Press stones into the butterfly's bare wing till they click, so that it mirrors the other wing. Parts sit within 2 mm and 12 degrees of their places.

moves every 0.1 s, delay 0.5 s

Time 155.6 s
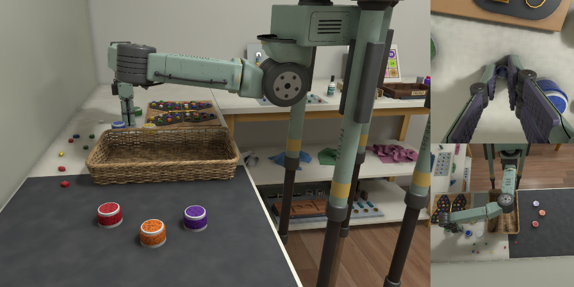C523 R421604542500600500527500404014e452537457

R545501496499506500500
R541508496500506499500
R527515498500505499500
R512517499500504499500
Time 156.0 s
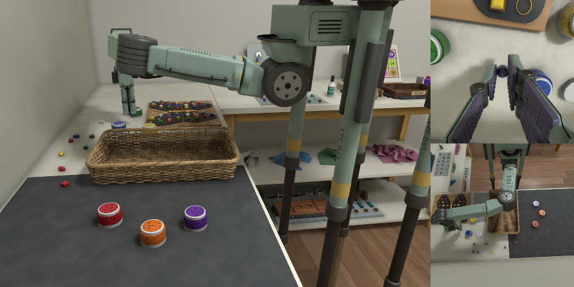C523 R423593542500600500525500403014e453532457

R504512500
R501505500
hold
hold
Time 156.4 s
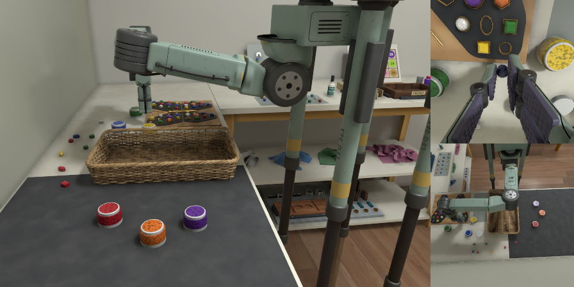C523 R441593541499600500515500401014e454531451

R499505500
R499510500
R499511500
R500509500
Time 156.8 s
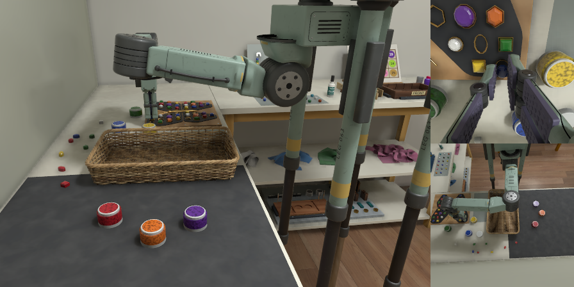C523 R443597540500600500513500401014e453532451

R500511500
R500513500
R500513500
R499512500
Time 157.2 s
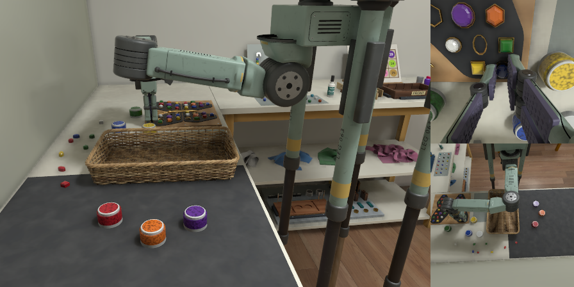C523 R443600541500600500513500401014e453534451

R499507500
R500503500
R500502500
hold
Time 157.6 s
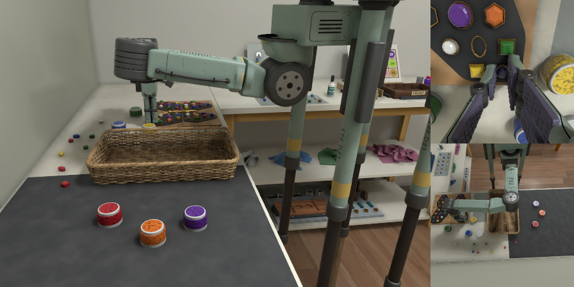C523 R443601541499600500513501401014e453534451

hold
R500502500500500500510
R500502500500500500506
hold
